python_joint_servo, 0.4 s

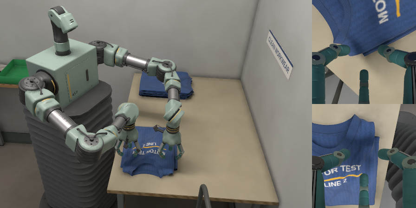R joints 77 17 -95 115 -139 107 69, 380 -14 894, 0 0 -100, -100 7 0, 56, tips 0 -36 147, 31 18 147, -31 18 147. L joints 85 17 -100 77 115 -92 24, 560 73 895, 0 0 -100, -44 90 0, 56, tips 0 36 147, 31 -18 146, -31 -18 147. Torso joints 408. Base. Camera 974 -894 1936, -38 72 -58, 87 49 4
right.servo_j([1.346, 0.289, -1.650, 2.006, -2.427, 1.865, 1.210])
right.gripper.move(0.056)
right.move_thumb(0.000, -0.036, 0.147)
right.move_index(0.031, 0.018, 0.147)
right.move_middle(-0.031, 0.018, 0.147)
left.servo_j([1.481, 0.297, -1.748, 1.347, 2.006, -1.613, 0.426])
left.gripper.move(0.056)
left.move_thumb(0.000, 0.036, 0.147)
left.move_index(0.031, -0.018, 0.146)
left.move_middle(-0.031, -0.018, 0.147)
torso.move(0.408)
base.move(0.000, 0.000, 0.000)

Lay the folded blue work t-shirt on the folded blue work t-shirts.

right.servo_j([1.335, 0.286, -1.657, 1.994, -2.435, 1.855, 1.209])
right.move_middle(-0.031, 0.018, 0.146)
left.servo_j([1.469, 0.300, -1.750, 1.348, 1.992, -1.604, 0.423])
left.move_middle(-0.031, -0.018, 0.146)
